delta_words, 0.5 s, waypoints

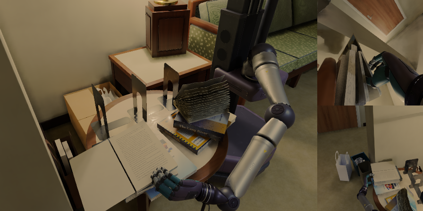R 10 628 448, -75 -13 65, -57 -39 -73, 28, tips 18 21 124, 20 65 125, 4 64 125, -13 60 122, -28 61 109. Camera 725, 1 61 79, 100 -2 0

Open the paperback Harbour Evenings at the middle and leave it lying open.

R right 3 down 1 away 6 tipnear 1 cw 2 tipleft 1 close 1t498500500i500500499m500501500r500500500l500501500
